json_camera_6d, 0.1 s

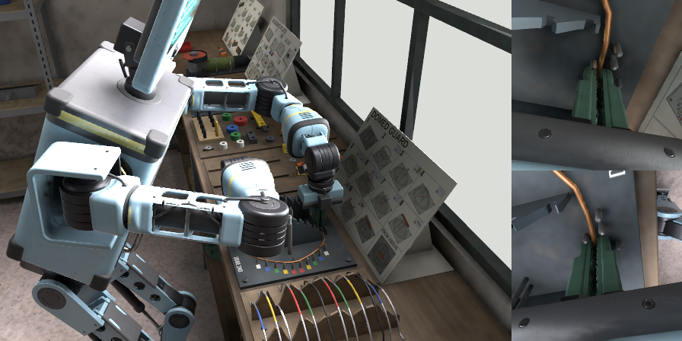R -36 180 1349, 5 85 52, -97 16 -18, 4. L 172 146 1389, 2 85 52, 97 -14 19, 4. Base. Camera 868, -4 -85 -52
{"right": {"position": [-0.036, 0.180, 1.349], "rotation": [0.234, 0.496, -0.836, -0.971, 0.160, -0.177], "gripper": 0.004}, "left": {"position": [0.172, 0.146, 1.389], "rotation": [-0.233, -0.501, 0.834, 0.972, -0.142, 0.186], "gripper": 0.004}, "base": [0.000, 0.000, 0.000]}

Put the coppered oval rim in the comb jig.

{"right": {"position": [-0.036, 0.179, 1.349], "rotation": [0.235, 0.495, -0.836, -0.971, 0.161, -0.177], "gripper": 0.019}, "left": {"position": [0.172, 0.146, 1.389], "rotation": [-0.234, -0.501, 0.833, 0.972, -0.143, 0.187], "gripper": 0.014}, "base": [0.000, 0.000, 0.000]}
